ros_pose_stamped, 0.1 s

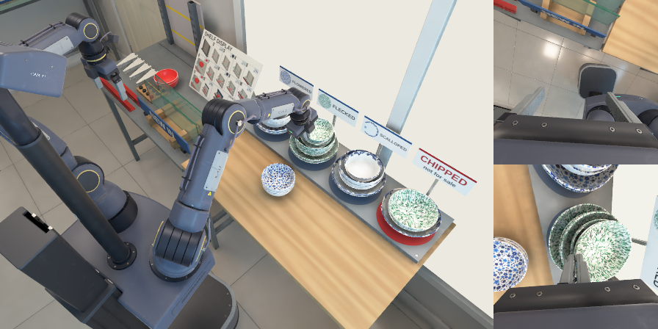R 678 -257 153, 30 -8 -95, 92 -24 31, 4. L 330 308 383, 0 0 -100, 0 -100 0, 110. Base. Camera -150 -604 1084, 50 38 -78, 56 -83 -5
right_pose: {position: {x: 0.6784, y: -0.2573, z: 0.1532}, orientation: {x: 0.783, y: 0.602, z: 0.095, w: 0.124}}
right_gripper: {position: 0.0036}
left_pose: {position: {x: 0.3298, y: 0.3079, z: 0.3828}, orientation: {x: 1.000, y: 0.000, z: -0.001, w: 0.000}}
left_gripper: {position: 0.1100}
base: {forward: 0.0000, left: 0.0000, turn_left: 0.000}

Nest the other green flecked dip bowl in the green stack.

right_pose: {position: {x: 0.6787, y: -0.2569, z: 0.1430}, orientation: {x: 0.782, y: 0.602, z: 0.098, w: 0.127}}
right_gripper: {position: 0.0003}
left_pose: {position: {x: 0.3294, y: 0.3080, z: 0.3828}, orientation: {x: 1.000, y: 0.000, z: -0.001, w: 0.000}}
